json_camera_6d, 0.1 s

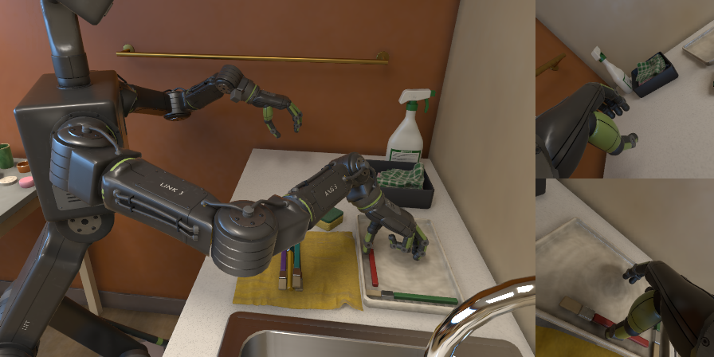R 269 158 871, 3 89 45, 99 4 -14, 89, tips 15 -5 124, 24 99 125, 6 98 125, -10 40 66, -22 39 60. L 56 -141 1179, 34 83 44, -94 30 17, 41, tips 15 -19 124, 21 -75 125, 4 -75 125, -13 -76 122, -28 -77 109. Base. Camera 1483, 0 -89 -46
{"right": {"position": [0.269, 0.158, 0.871], "rotation": [0.142, -0.452, 0.881, 0.989, 0.037, -0.140], "gripper": 0.089, "thumb": [0.015, -0.005, 0.124], "index": [0.024, 0.099, 0.125], "middle": [0.006, 0.098, 0.125], "ring": [-0.010, 0.040, 0.066], "little": [-0.022, 0.039, 0.060]}, "left": {"position": [0.056, -0.141, 1.179], "rotation": [-0.010, 0.467, -0.884, -0.939, 0.300, 0.169], "gripper": 0.041, "thumb": [0.015, -0.019, 0.124], "index": [0.021, -0.075, 0.125], "middle": [0.004, -0.075, 0.125], "ring": [-0.013, -0.076, 0.122], "little": [-0.028, -0.077, 0.109]}, "base": [0.000, 0.000, 0.000]}

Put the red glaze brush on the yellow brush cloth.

{"right": {"position": [0.269, 0.161, 0.873], "rotation": [0.142, -0.452, 0.881, 0.989, 0.037, -0.140], "gripper": 0.088, "thumb": [0.015, -0.005, 0.124], "index": [0.024, 0.099, 0.125], "middle": [0.006, 0.098, 0.125], "ring": [-0.010, 0.040, 0.066], "little": [-0.021, 0.039, 0.060]}, "left": {"position": [0.056, -0.141, 1.179], "rotation": [-0.010, 0.467, -0.884, -0.938, 0.302, 0.170], "gripper": 0.041, "thumb": [0.015, -0.019, 0.124], "index": [0.021, -0.075, 0.125], "middle": [0.004, -0.075, 0.125], "ring": [-0.013, -0.076, 0.122], "little": [-0.028, -0.077, 0.109]}, "base": [0.000, 0.000, 0.000]}
